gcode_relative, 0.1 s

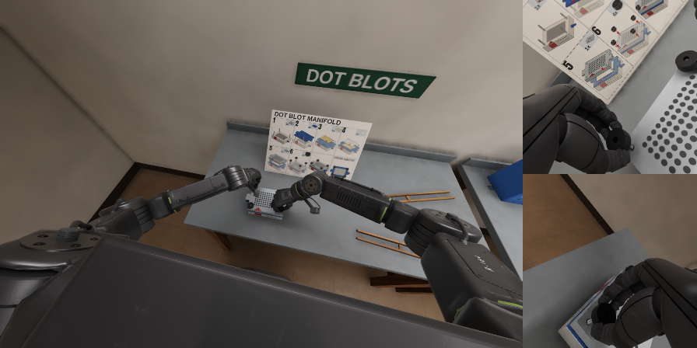R 400 -1 96, 0 -1 -100, -26 97 -1, 17, tips 12 23 105, 20 53 106, 5 52 106, -9 36 47, -18 35 43. L 483 128 97, 0 0 -100, -96 27 0, 17, tips 13 -22 105, 20 -52 105, 6 -50 105, -9 -36 47, -18 -35 43. Base. Camera 123 16 748, 54 12 -83, 22 -98 0

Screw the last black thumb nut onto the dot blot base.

T1 G91 G1 X0.1 Y0.0 Z-2.0 A0.0 B0.0 C0.0 S2.3
T2 G91 G1 X-0.1 Y0.2 Z-2.4 A0.0 B0.0 C0.0 S2.1
